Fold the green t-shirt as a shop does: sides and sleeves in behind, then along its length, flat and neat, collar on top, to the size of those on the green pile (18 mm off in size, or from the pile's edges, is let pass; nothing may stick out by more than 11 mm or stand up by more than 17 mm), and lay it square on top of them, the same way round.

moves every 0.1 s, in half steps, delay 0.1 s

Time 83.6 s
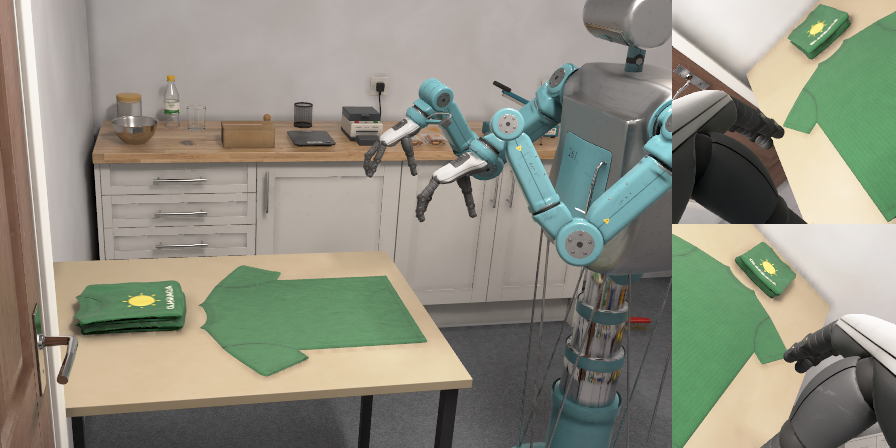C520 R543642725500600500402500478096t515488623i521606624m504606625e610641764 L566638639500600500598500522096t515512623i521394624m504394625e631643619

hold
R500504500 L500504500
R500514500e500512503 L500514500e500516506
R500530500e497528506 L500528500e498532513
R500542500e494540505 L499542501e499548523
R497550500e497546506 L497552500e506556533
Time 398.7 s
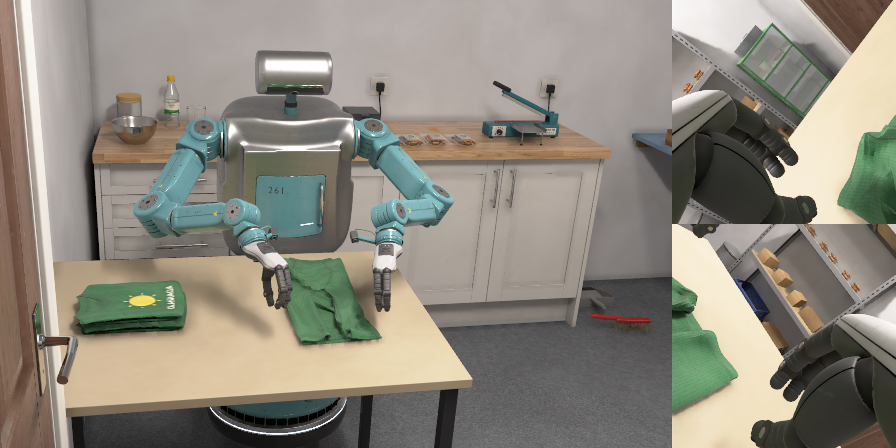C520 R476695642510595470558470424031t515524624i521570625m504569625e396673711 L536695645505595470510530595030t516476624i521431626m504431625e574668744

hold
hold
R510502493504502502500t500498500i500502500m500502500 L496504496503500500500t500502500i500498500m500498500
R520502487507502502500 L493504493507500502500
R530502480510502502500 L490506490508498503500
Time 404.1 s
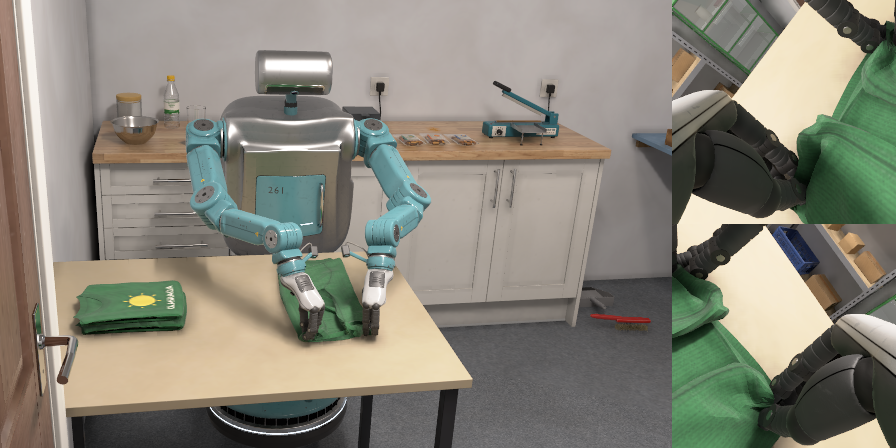C520 R495711635499600501554501416000t515536625i521549625m504548626e433664707 L530711643500600502508498600000t515463625i522449626m502453626e557665734

Rm500491495
hold
R500500500 L500498500
R499492501499502499500 L500490500497500500500
R497482500494502497500 L500480500494500500500
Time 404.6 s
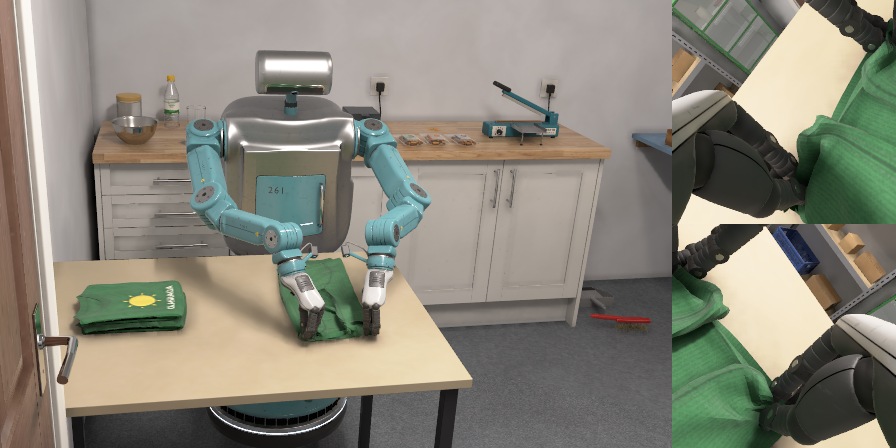C520 R495711635499600501554501416000t514536625i521549625m503546625e432664707 L529711643500600502508498600000t515463625i521450626m503454625e557665734

R499474501493502495500t504529488 L500474503492502500500
R499468501492502494500 L500468503490502501500
R500464500490500495500 L501466501489502502500
R499462501489500494500 L500462500487500501500e525494509
R500460503488502492500m502492496e469498496 L500462503487500501500e526494511
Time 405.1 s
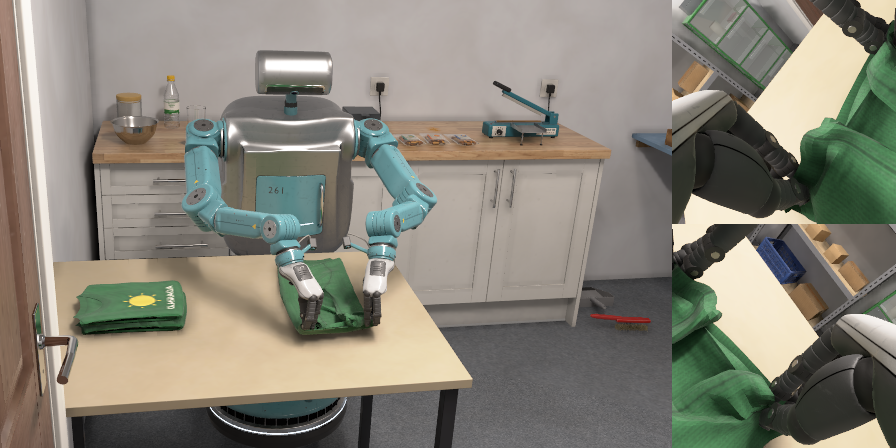C520 R495703635503600494553493415000t514537625i522549625m503546625e426665706 L530703643499600493509507599000t515463625i521450626m503454625e563665737

R498462504489502491500 L498462504486502502500
R500462506489500491500 L501462504486502502500
R498466507489502494500 L501466504487502501500
R497468506489502494500 L500470503487502501500
R498474504492502494500 L500474503490502501500
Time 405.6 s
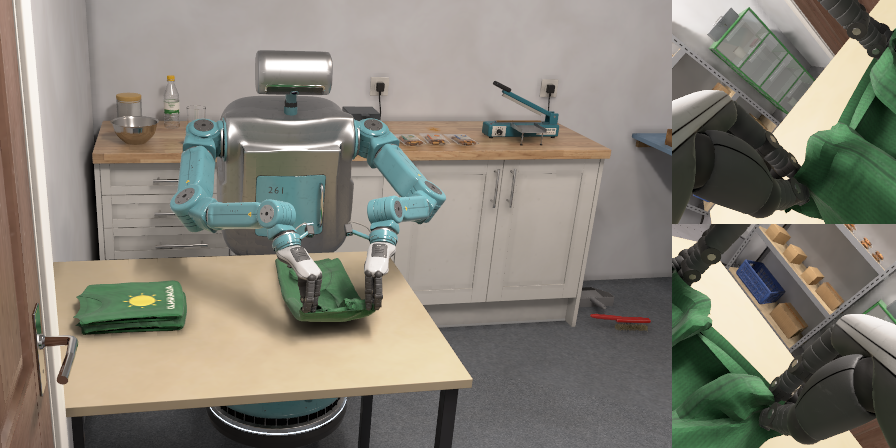C520 R495693636510598483550481416000t514537625i522549625m503546625e419665706 L530693644498598481510519598000t515463625i521450626m503454625e568665739

R498480504493502495500 L500478503492502500500
R500486503494502497500 L500486503494502500500
hold
L500500500499500501500
hold
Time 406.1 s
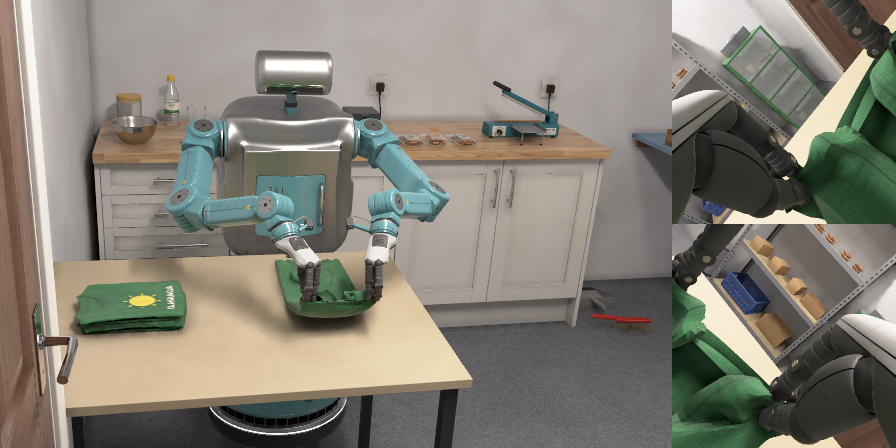C520 R495689636513597478549475416000t514537625i522549625m503546625e417666706 L529690644497597476511525596000t515463625i521450626m503454625e570665740

hold
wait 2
R500492500 L501492499
R500484497496500498500 L502482496497500500500
R500474497494500497500 L502474496494500500500
R499470496494500497500 L502470496493500501500
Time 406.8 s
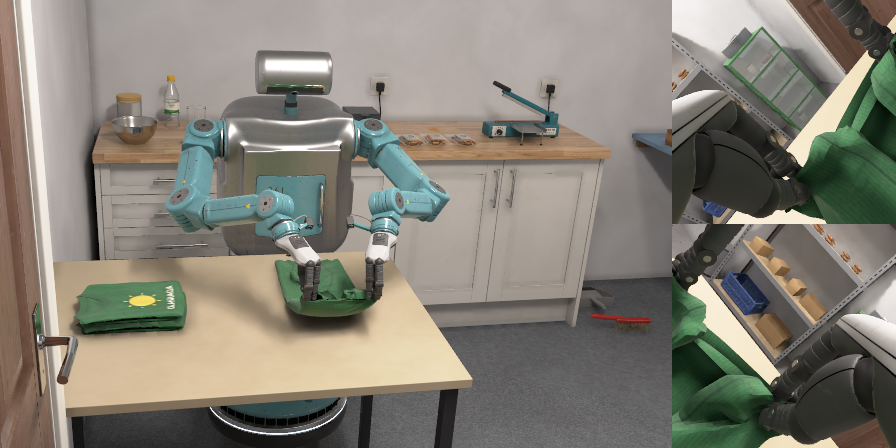C520 R495687636513596477549473417000t514537625i522549625m503546625e417665705 L530687643497597474511526596000t515463625i521450626m503454625e570664740

R500466494494500497500 L503466494493500501500
R500462494493500495500 L502462493492502500500
R500458494492500494500 L500458492490502501500
R499454493492502494500 L502454493490502501500
R500454492490502495500 L502454493490500501500
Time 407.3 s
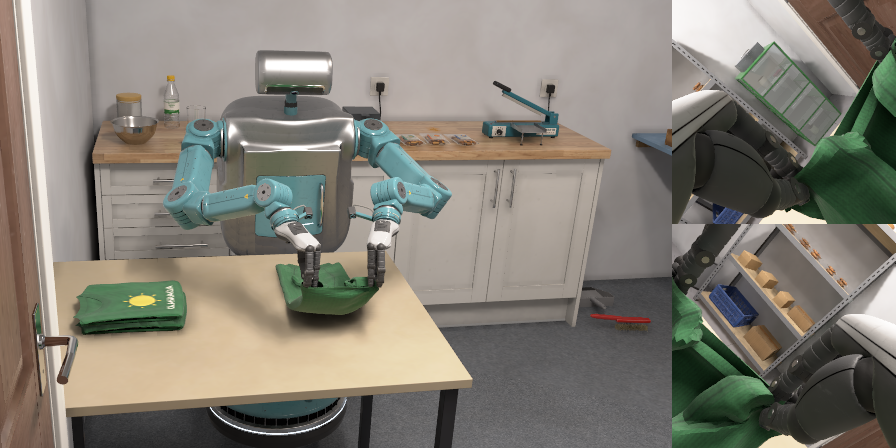C520 R495678635517594471547466419000t514537625i522549625m503546625e416663705 L530678642496594467511533594000t515463625i521450626m503454625e571661740

R502454493490500495500 L502452493490500501500e506480497
R502454493492500494500 L500454492490500501500
R500454494492502494500 L502454493490502501500
R500456494493502495500 L502458493490502501500
R500458494492500497500e497480494 L502460493491500502500
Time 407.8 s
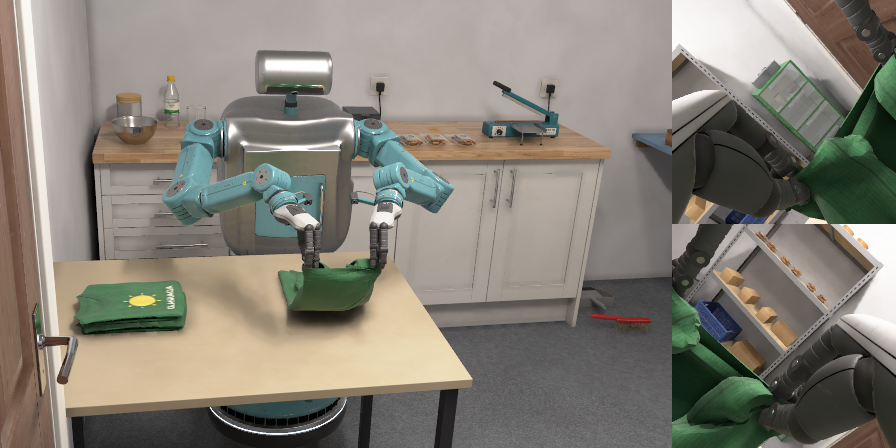C520 R496665632521591464544458421000t514537625i522549625m503546625e417659704 L530665639495591459512542590000t515463625i521450626m503454625e572657739

R500464494492500497500e496480496 L502464493491500502500
R500470494494500497500 L500468494493500501500
R502474496496500496500 L502474496494500500500
R500480497497500497500 L500480497494500500500
R500488497 L500488497
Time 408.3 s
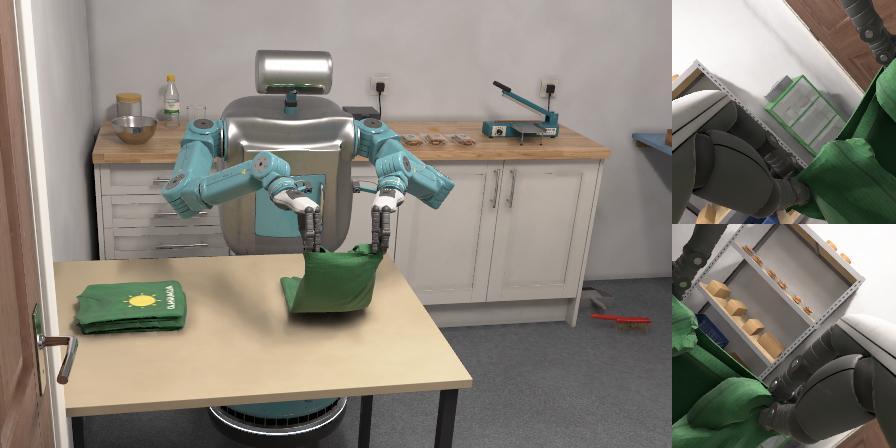C520 R496657631524588459543453423000t514537625i522549625m503546625e416656703 L531657638494588453511547587000t515463625i521450626m503454625e572655739

R500494500
hold
hold
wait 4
R500502500 L500502500
R501504499e500498503 Le500494503
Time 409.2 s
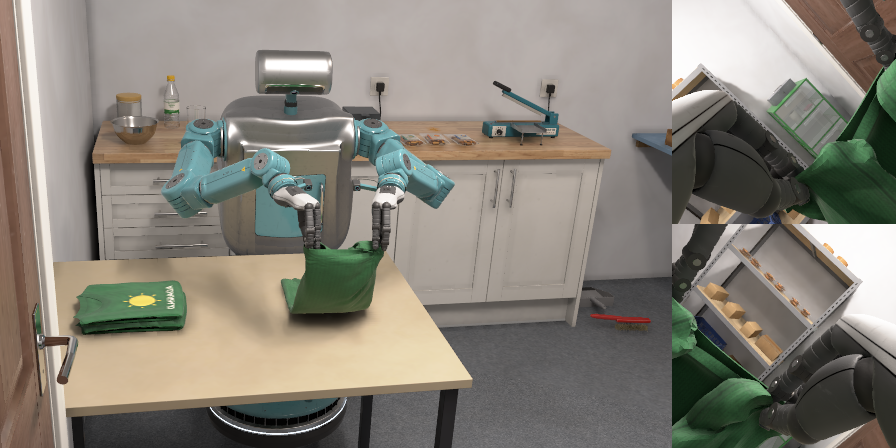C520 R496656631524588459543452423000t514537625i522549625m503546625e416655703 L531656637494588452511548587000t515463625i521450626m503454625e572655738

Re500492508 L500502500e498488507
R500500500e498486513 Le495482510
Re498482515 Le492480512
Re499480517 Le491478514
Re501476518 Le491476514
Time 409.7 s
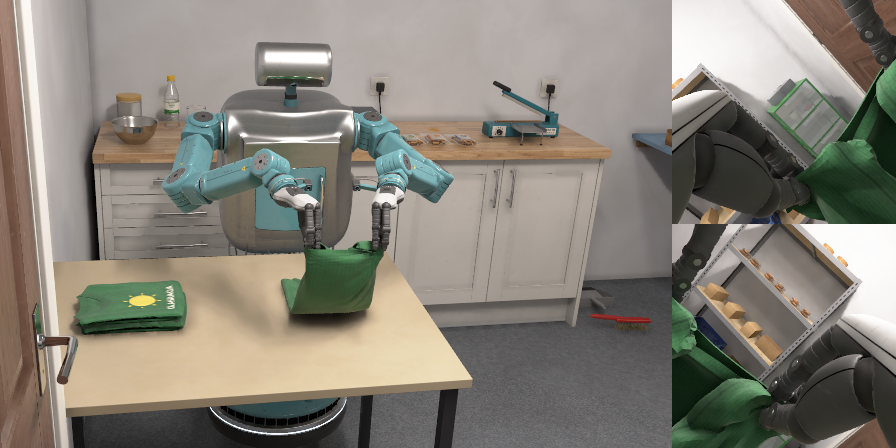C520 R496656631524588459543452423000t514537625i522549625m503546625e416651706 L531656637494588452511548587000t515463625i521450626m503454625e571650741

Re501476518 Le491476514
Re501476518 Le490476512
R500500500e501478516 L500500500e491478511
Re501482513 Le493482510
R501498501 L500498500
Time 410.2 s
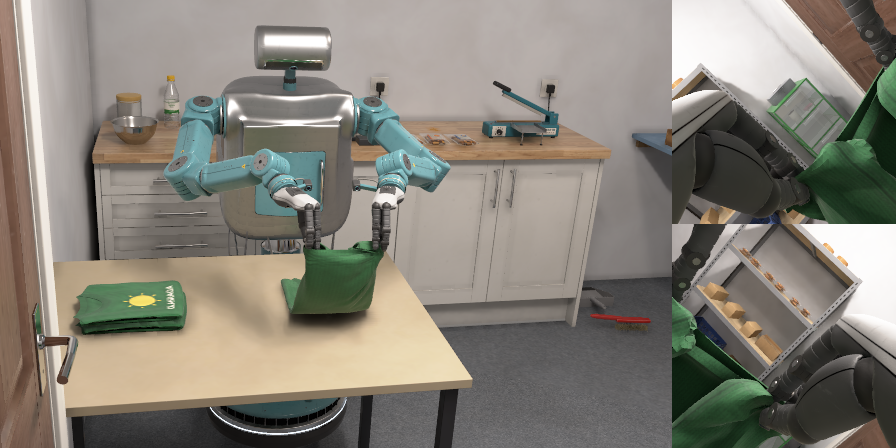C520 R496656631524588459543452423000t514537625i522549625m503546625e417645710 L531656637494588452511548587000t515463625i521450626m503454625e569644744

Re500492506 Le497492503
hold
hold
hold
hold
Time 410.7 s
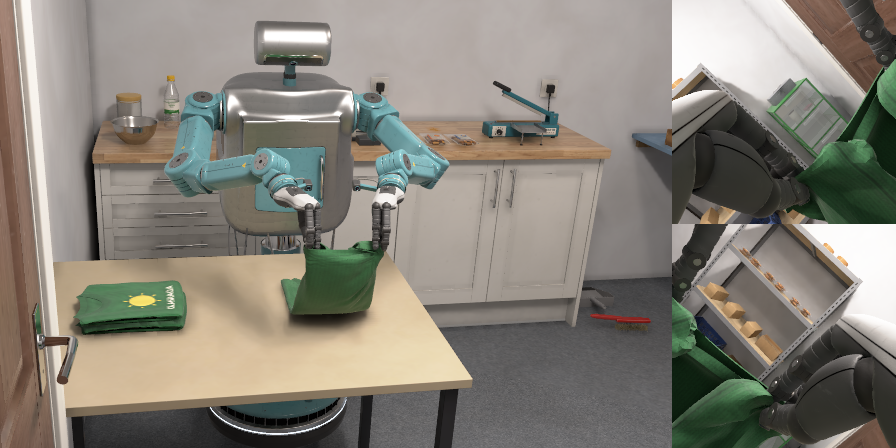C520 R496656631524588459543452423000t514537625i522549625m503546625e417644711 L531656637494588452511548587000t515463625i521450626m503454625e568643745

hold
hold
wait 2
R497500508 L498500510503500500500
R495500521501500501500 L495500521
R492500529 L493500531503500500500
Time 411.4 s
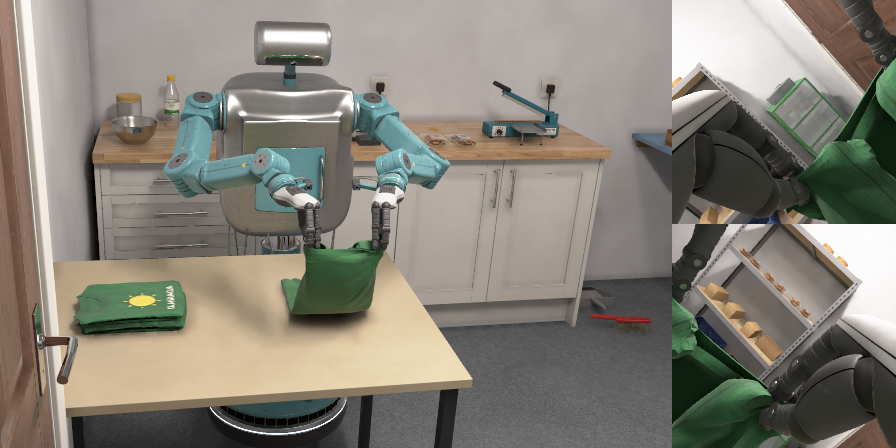C520 R496656633523588459543453423000t514537625i522549625m503546625e416645711 L530656639494588453511547587000t515463625i521450626m503454625e569644745

R492500532503500503500 L493500534504500499500
R492500535506500503500 L493500537506500500500
R493500539506500503500 L491500541506500500500
R490500542506500503500 L490500545507500499500
R490500548506498503500 L488500546507500499500
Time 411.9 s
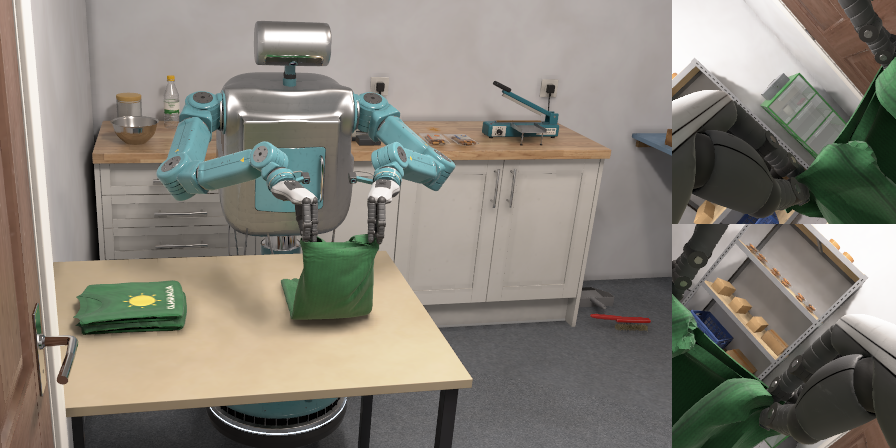C520 R493656643521590462544457422000t514537625i522549625m503546625e411648712 L528656650494590457512543589000t515463625i521450626m503454625e574646749

R490500551506498503500 L488502549507498499500
R488502552507500505500 L488502555507498499500
R488502555507500505500e480502502 L488502558507500499500
R488504558507500505500e479500503 L486502559508500500500
R488504560508500503500 L486504559510500499500
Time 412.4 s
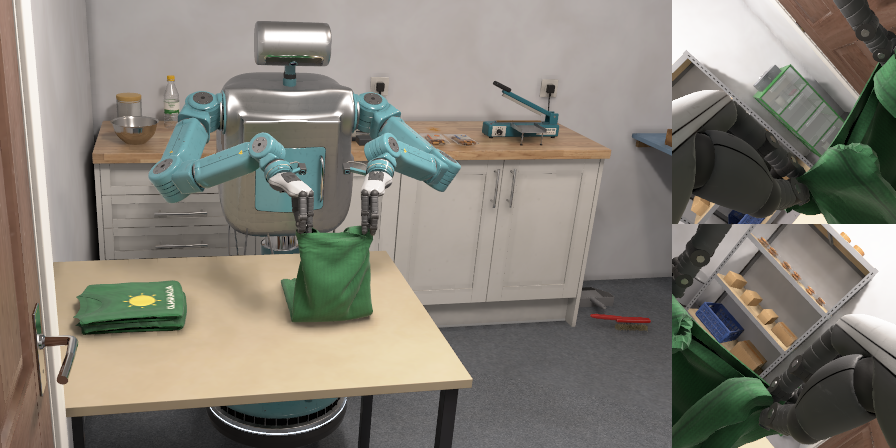C520 R490657657519592467546462420000t514537625i522549625m503546625e405649713 L525657664495593462511538592000t515463625i521450626m503454625e578647754

R488508563510500505500 L486506562510500499500
R486512565510500505500 L486512565510500499500
R488516566508500506500 L486516565510500499500e518502516
R485518566508500506500 L485518566510500499500
R488520566508500506500 L485520566510500499500
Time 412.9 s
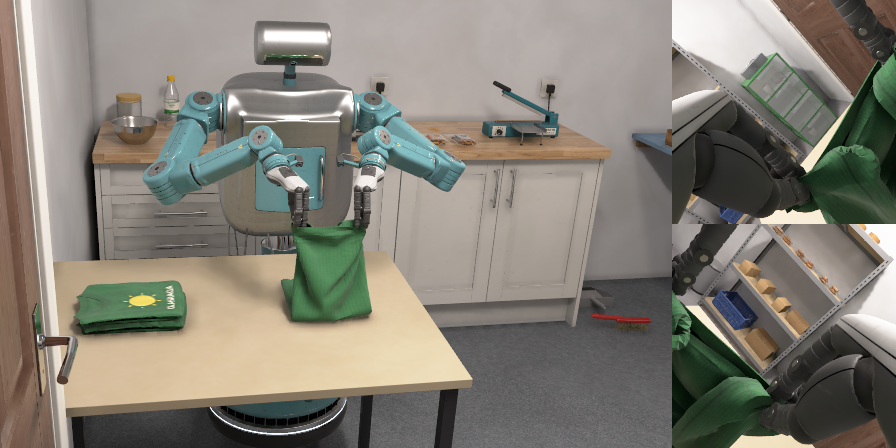C520 R487660674515595474547470417000t514537625i522549625m503546625e402652715 L522660681496595470511530595000t515463625i521450626m503454625e582648758

R488522566510500505500 L486522565510500499500
R488524563510500505500 L488524563510500499500
R488526560508500506500e490512507 L486526562510500499500
R488530560507500505500e493512507 L486530559510500499500
R489534559507500505500 L486534559510502499500
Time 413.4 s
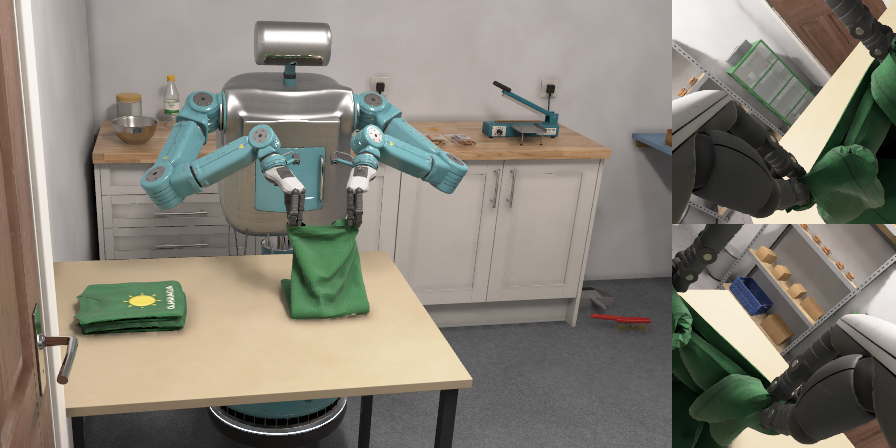C520 R484667691511597480548477415000t514537625i522549625m503546625e400656717 L518666698497597477511523597000t515463625i521450626m503454625e584652762

R488538558507500505500 L488538558510502499500
R489538553507498505500 L489540553507500499500
R490542551507500505500 L488542549507500499500
R491542544507500505500 L488542543507500499500e501514516
R493542537506500503500 L491542538507500499500
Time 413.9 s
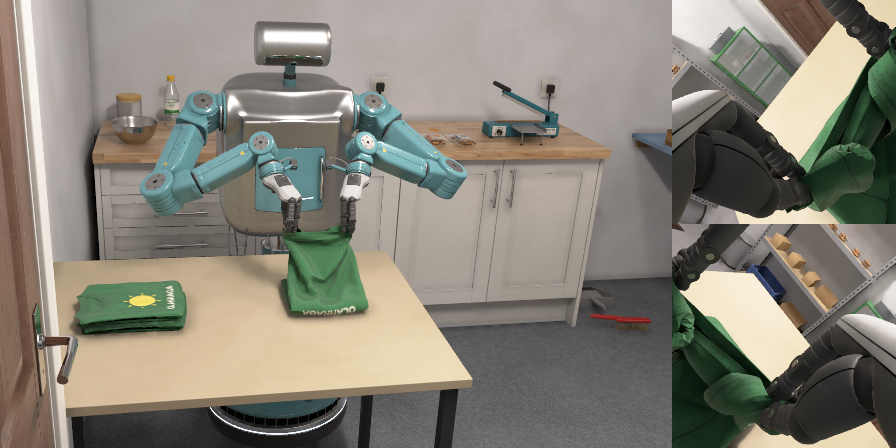C520 R481677704508599486549484414000t514537625i522549625m503546625e398662721 L515677711498599484512516598000t515463625i521450626m503454625e585657767

R493542531506500503500 L493542531507500499500
R495544527506500503500 L495544527506500500500
R496544523 L495542521504500499500
R498542518503500500500 L496542520504500499500
R497538514504500502500 L497538514
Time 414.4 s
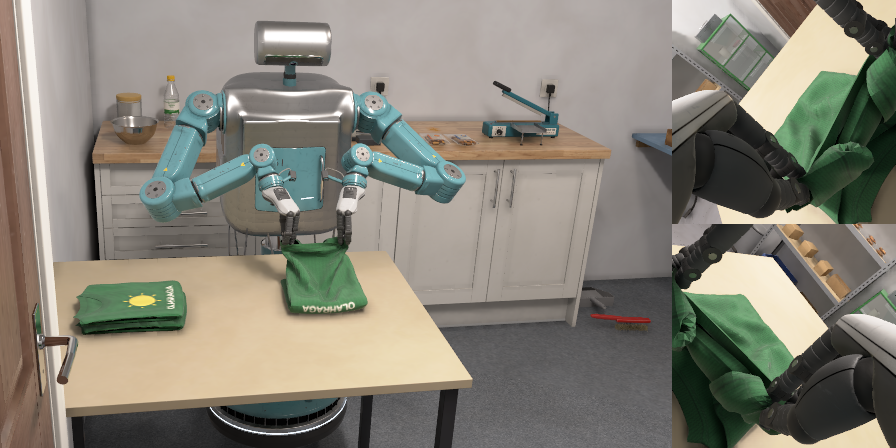C520 R480688711506599490549488414000t514537625i522549625m503546625e396668726 L514688718499599488512512599000t515463625i521450626m503454625e585662771

R497536511 L498538513503500500500
R498534510 L498534510
R497528508e491506508 L498528507
R498516504 L498516504
R500506500
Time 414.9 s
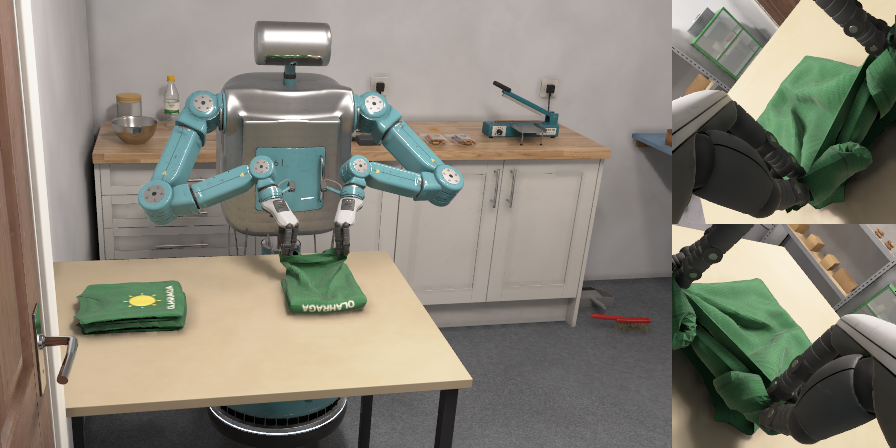C520 R479696714505599491549489414000t514537625i522549625m503546625e394671728 L514696721499599490512510599000t515463625i521450626m503454625e585665775

R500502500
L500500500
hold
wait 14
R502492493 L502492493
R503482486 L503484486
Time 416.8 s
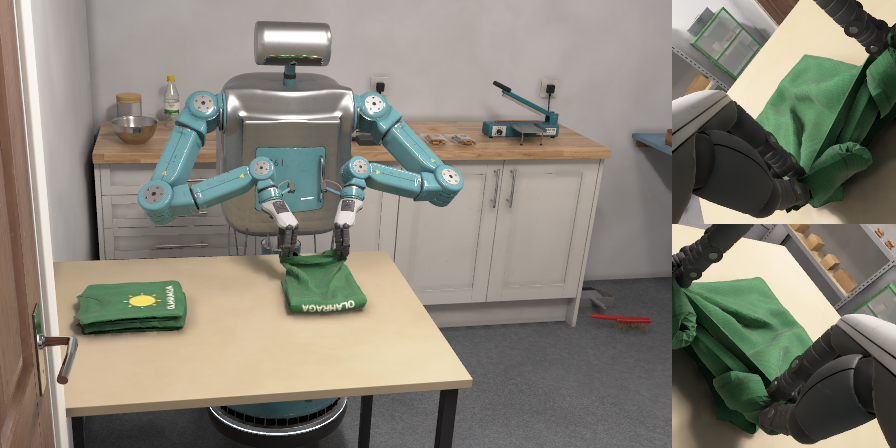C520 R479695713505599491549489414000t514537625i522549625m503546625e394671728 L514695720499599490512510599000t515463625i521450626m503454625e585665775

R505476479499500499500 L504478480499500501500
R505474476 L505474476497500500500
R505470473496500498500 L505470473497500500500
R505468470496500498500 L507466469496500501500e502478479
R506464468496500498500 L506466468496500501500e504478480
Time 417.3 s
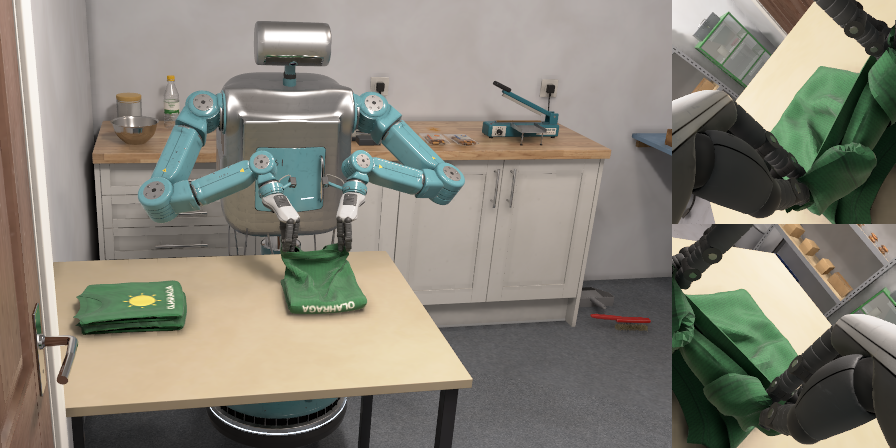C520 R480688707506599489549487414000t514537625i522549625m503546625e396667725 L515688714498599487512513598000t515463625i521450626m503454625e585661771

R506462465496500498500 L508462465494500500500
R507458461494500497500 L509458462494500500500
R509458459496500496500 L509458459494500500500
R509456456494500497500 L507456458496500501500
R509454456494500497500 L509454456493500501500
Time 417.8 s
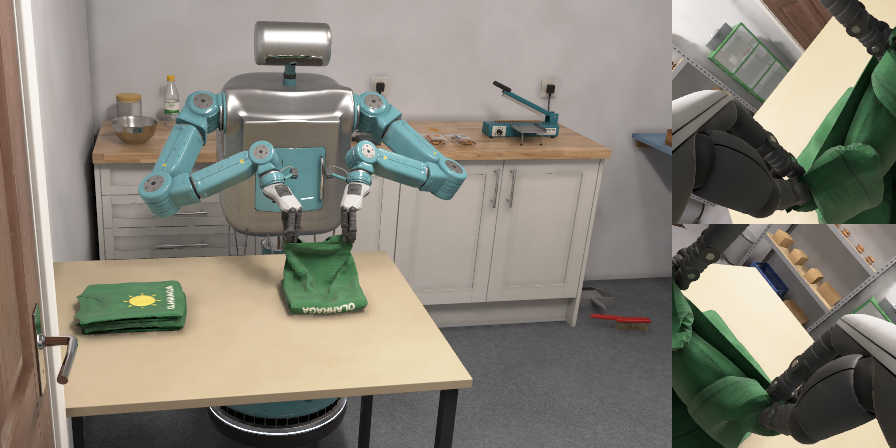C520 R482678696509598485549483415000t514537625i522549625m503546625e398662720 L517678704498599483512517598000t515463625i521450626m503454625e585656765

R509452456494500497500e506468480 L510450455493500501500
R509450456493500495500 L510450455493500501500
R509444454493500495500 L510446455493500501500
R509442454493500495500 L510442455490500501500
R510442455493500495500 L510440455490500501500
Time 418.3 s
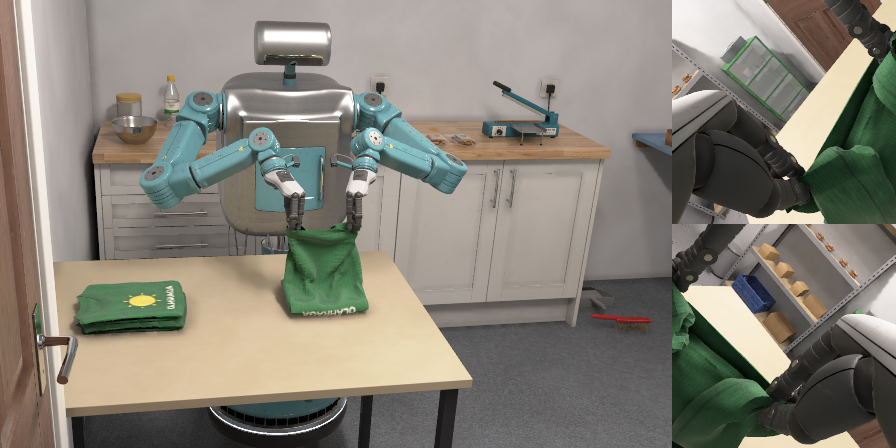C520 R485664684512597480548476416000t514537625i522549625m503546625e400654716 L519664692497597476512524596000t515463625i521450626m503454625e584650760

R509444456492500497500 L510444455490500501500
R507450455490500495500 L510452455492500500500
R509460454492500494500 L510462455492500500500
R509474454493500495500 L509474454493500501500e496484487
R509484454493500495500 L509486454491500502500
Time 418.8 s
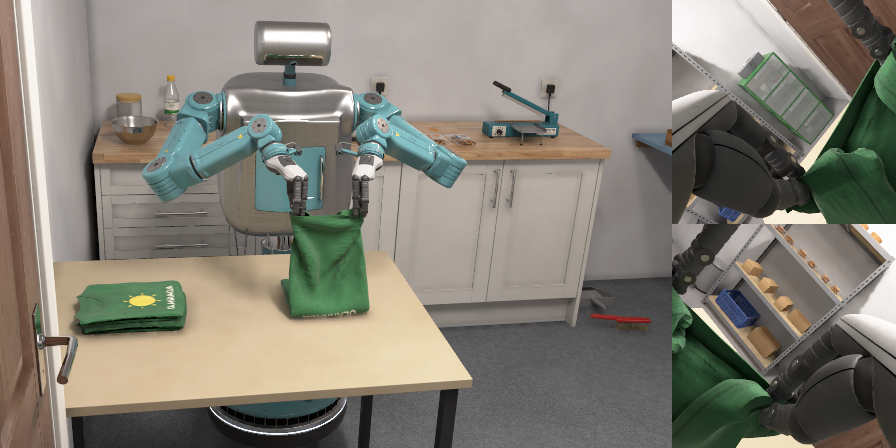C520 R487652672516595473547469417000t514537625i522549625m503546625e403648713 L522652680496595470512531594000t515463625i521450626m503454625e582645755

R510496452493500495500 L510496452490500501500
R510504449493500495500 L512502451490500501500
R510508452493500495500e504496499 L510508452
R509512459494500497500 L510510458496500501500
R506516468 L507516466
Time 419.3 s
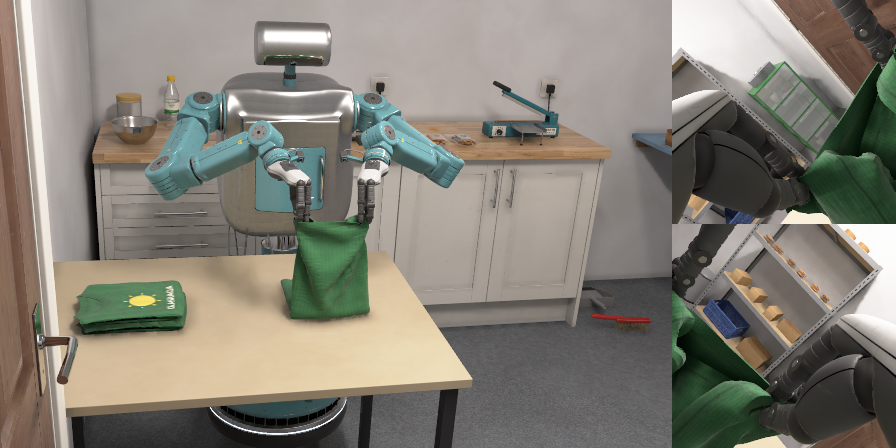C520 R489653660518593468546463419000t514537625i522549625m503546625e404647712 L524653667495593464512536592000t515463625i521450626m503454625e579645753

R505522476 L505522476
R505526482 L505528482
R503528486 L502528487
R502520493 L500520494
L500508497
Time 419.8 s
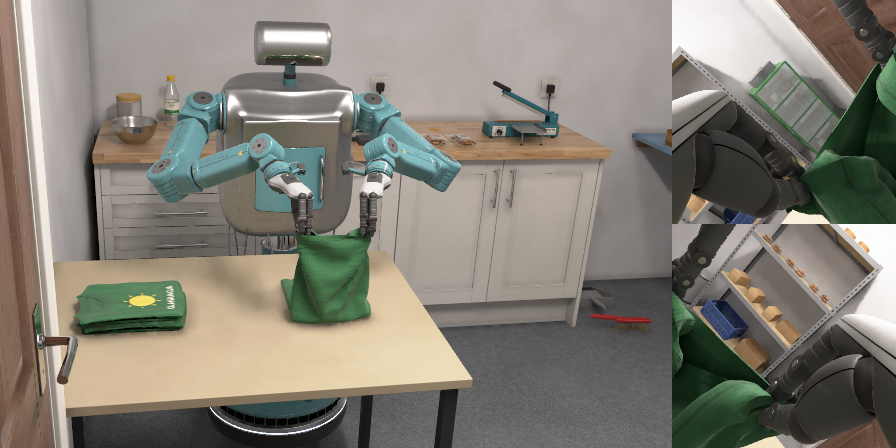C520 R490659655519593468546463419000t514537625i522549625m503546625e405650713 L525659663495593464512537592000t515463625i521450626m503454625e578648753

hold
hold
hold
hold
hold
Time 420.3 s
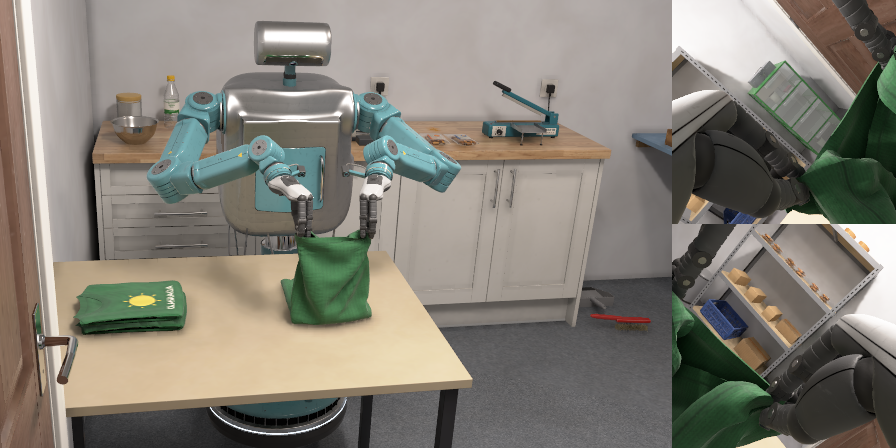C520 R490659655519593468546463419000t514537625i522549625m503546625e405650713 L525659662495593463511537592000t515463625i521450626m503454625e578648753

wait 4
R498502507501500501500 L498502510
R497504517 L495504518501500499500
R495508527501500501500 L493506525503500500500
R495510530504500502500 L493510528504500499500
R494512532 L494512532504500499500
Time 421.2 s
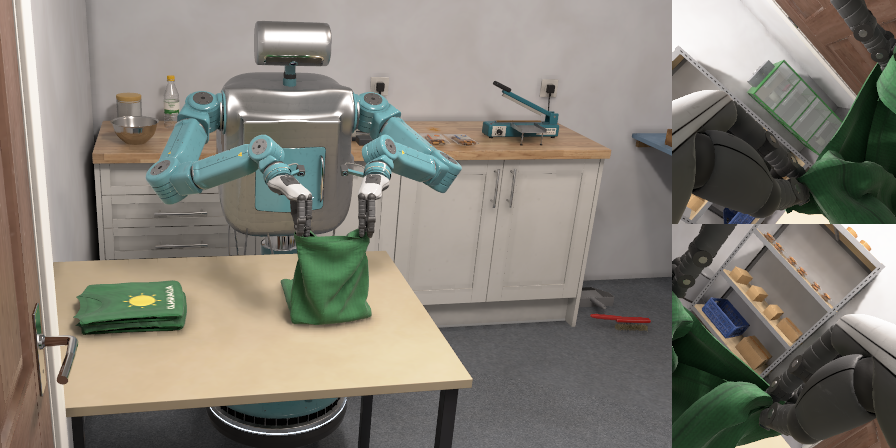C520 R490660659518593469546464419000t514537625i522549625m503546625e404651714 L524660666495593464512536593000t515463625i521450626m503454625e579649755

R493512534504500502500 L494514535506500500500
R491516538506500503500 L493516537506500500500
R491520538506500503500 L491518538506500500500e511504512
R491524538504500504500 L490522539507500499500e512504513
R493526539506500503500 L490526539507500499500
